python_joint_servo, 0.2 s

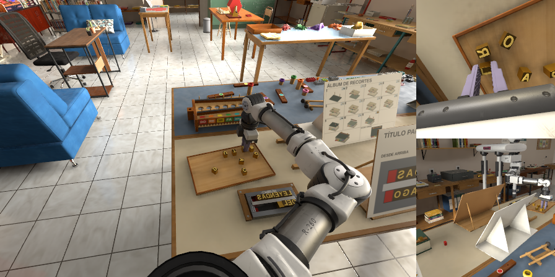R joints 67 86 -89 83 86 -90 -73, 771 -251 35, 0 -1 -100, -100 1 0, 20. Torso joints 604. Base. Head -8 43. Camera 252 -12 600, 72 -10 -69, -14 -99 0
arm.servo_j([1.162, 1.504, -1.562, 1.443, 1.496, -1.572, -1.282])
arm.gripper.move(0.020)
torso.move(0.604)
base.move(0.000, 0.000, 0.000)
head.move(-0.141, 0.755)

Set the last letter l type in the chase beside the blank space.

arm.servo_j([1.164, 1.520, -1.541, 1.447, 1.509, -1.594, -1.280])
arm.gripper.move(0.000)
